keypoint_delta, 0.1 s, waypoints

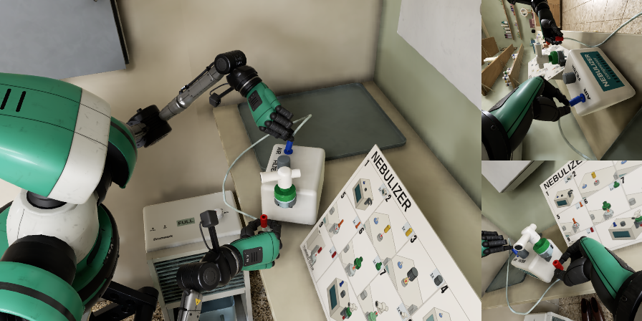R -2 761 710, 8 37 92, 100 2 -9, 2, tips 15 34 124, 16 59 125, 7 45 63, -10 43 56, -22 42 51. L 72 699 938, 76 65 -1, 4 -3 100, 0, tips 19 -37 126, 23 -53 127, 7 -44 71, -10 -40 63, -21 -39 57. Base. Camera 867, -4 64 77, 100 7 0

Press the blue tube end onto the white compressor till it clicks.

R501501501504499499495499500t501513496i502486494m500500500r500500500l500500500 L501502501498503499498503499t498479492i496519492m500500495r500500496l500499496 B501500500
